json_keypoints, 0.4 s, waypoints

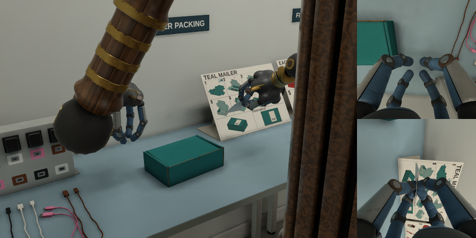R 563 -262 203, 80 6 -60, 48 -67 57, 1, tips 0 -9 178, 12 1 176, 0 12 175, -11 1 179. L 564 233 178, 1 0 -100, -77 64 0, 27, tips 0 24 179, 24 0 179, 0 -23 179, -23 0 179. Base. Camera -406 577 590, 82 -46 -34, -50 -87 -4
{"right": {"points": [466.8, -269.4, 274.5, 557.8, -255.0, 196.9, 567.6, -268.9, 208.5], "thumb": [0.0, -8.6, 177.9], "index": [11.7, 1.2, 175.9], "middle": [-0.1, 11.6, 175.5], "ring": [-10.7, 0.9, 179.4]}, "left": {"points": [563.0, 233.0, 297.7, 545.6, 248.2, 177.6, 581.9, 217.9, 177.8], "thumb": [0.0, 23.6, 179.0], "index": [23.8, 0.3, 178.9], "middle": [0.3, -23.3, 178.8], "ring": [-23.2, -0.3, 178.7]}, "base": [0.0, 0.0, 0.000]}

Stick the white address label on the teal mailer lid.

{"right": {"points": [479.8, -172.8, 263.9, 574.4, -157.6, 190.9, 583.5, -171.0, 202.7], "thumb": [0.0, 2.4, 171.1], "index": [1.6, -1.6, 169.9], "middle": [-2.0, -1.4, 167.5], "ring": [9.1, -0.1, 166.7]}, "left": {"points": [562.9, 233.1, 297.7, 545.5, 248.4, 177.6, 581.8, 218.0, 177.8], "thumb": [0.0, 23.4, 178.9], "index": [23.7, 0.3, 179.4], "middle": [0.3, -23.7, 179.0], "ring": [-24.2, -0.3, 179.3]}, "base": [0.1, 0.1, 0.000]}
